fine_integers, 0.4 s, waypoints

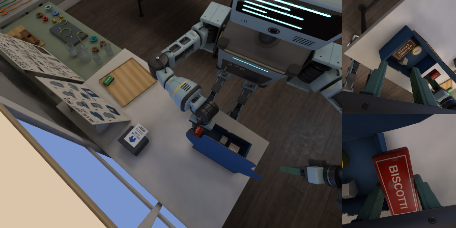R 488 -77 118, -1 -2 -100, 0 -100 2, 49. L 525 295 262, -1 -44 -90, 52 -77 37, 40. Base. Camera 789 -59 915, -34 -21 -92, -50 87 -1
48777,-7669,11774,31260,64,-226,4894,52520,29515,26208,26045,7260,-1832,3998,0,0,0

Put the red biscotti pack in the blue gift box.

49825,-38,8330,31278,-632,-181,4509,52499,29509,26224,26055,7246,-1825,3998,2,6,4
